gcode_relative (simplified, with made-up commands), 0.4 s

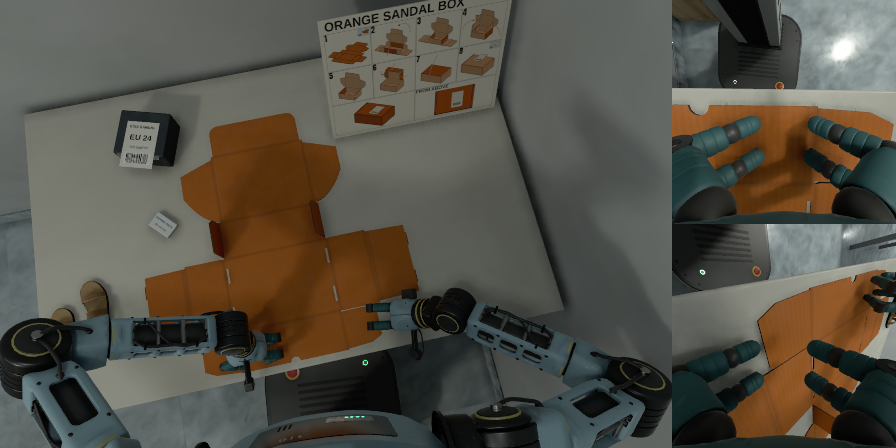R 269 -132 28, 4 62 -79, 6 79 62, 41, tips 19 -29 113, 19 29 113, -19 29 113, -19 -29 113. L 217 151 4, -24 -2 -97, -9 100 0, 41, tips 19 29 113, 19 -29 113, -19 -27 112, -19 28 112. Base. Camera 251 -38 1118, 22 -3 -98, -13 -99 0

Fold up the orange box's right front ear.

T1 G91 G1 X-0.4 Y1.5 Z-3.4 A0.0 B0.0 C0.0 S41.2
T2 M100 (middle) 0.0 -1.1 2.1
T2 M100 (ring) 0.0 2.0 1.0
